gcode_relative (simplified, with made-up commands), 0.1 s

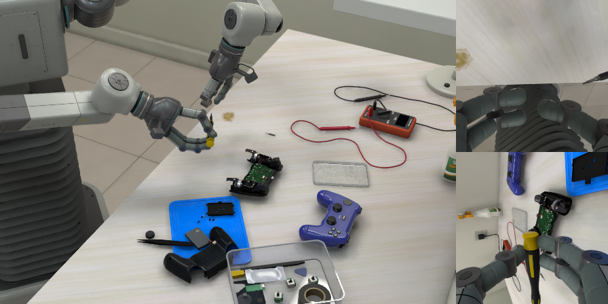R 494 422 877, 35 79 -50, -15 -48 -86, 10, tips 0 -14 144, 12 13 146, -12 13 146. L 341 481 861, -8 -32 -94, 69 -70 18, 11, tips 0 14 130, 12 -14 131, -12 -13 131. Camera 1587 58 1738, -74 28 -62, 35 94 1

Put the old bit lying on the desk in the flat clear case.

T1 G91 G1 X0.0 Y0.0 Z0.0 A0.0 B0.0 C0.0 S0.0
T2 G91 G1 X-0.7 Y9.8 Z-3.9 A1.8 B1.0 C4.4 S10.9
